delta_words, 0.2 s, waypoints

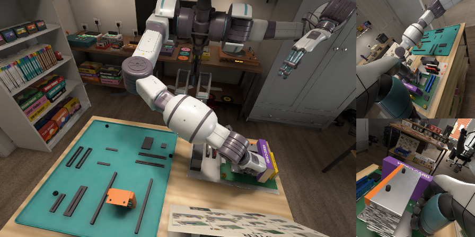R 330 635 385, 4 98 19, 99 -1 -14, 0, tips 19 47 153, 24 77 155, 9 54 80. L 527 309 706, 0 100 0, 75 1 66, 119, tips 21 12 152, 34 -127 155, 9 -129 155. Base. Camera 694, 4 67 74, 100 -7 0

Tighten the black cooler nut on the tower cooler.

R down 1 near 1 cw 6 open 1t505516495i502483494m500502499 L near 1 tipaway 0t501500500i500498500m500499500 B500500500
